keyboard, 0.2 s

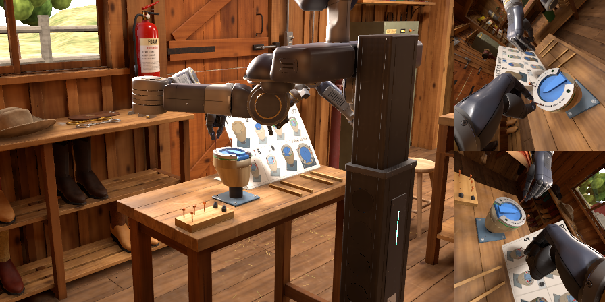R 156 381 1731, -9 99 10, -99 -10 4, 0, tips 21 44 80, 18 48 125, 7 44 74, -10 40 66, -22 39 60. L -41 374 1655, -2 99 16, -74 9 -67, 0, tips 15 -38 124, 16 -56 126, 7 -45 64, -10 -42 58, -22 -41 52. Base. Camera 1394, 0 25 97, 100 1 0

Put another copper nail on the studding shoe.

L> f6 thumb 1 1 0
